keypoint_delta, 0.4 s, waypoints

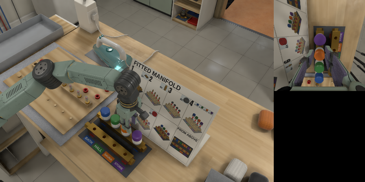R -38 837 534, 0 100 0, -65 0 -76, 34. Base. Camera 981, -1 76 65, 100 1 0

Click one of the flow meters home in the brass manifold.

R378503614499501499500500499
